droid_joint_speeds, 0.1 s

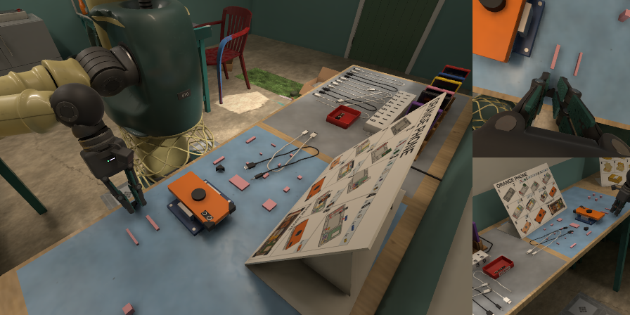R joints 154 85 37 139 -94 -82 53, 524 -383 36, 34 0 -94, 0 -100 0, 17. Torso joints 418. Base. Camera 947 -449 480, -53 52 -67, 70 71 -1

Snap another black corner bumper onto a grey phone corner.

[0.02, -0.02, 0.02, -0.02, 0.04, -0.01, -0.01, 0.92, 0.000, 0.000, 0.000, 0.00]
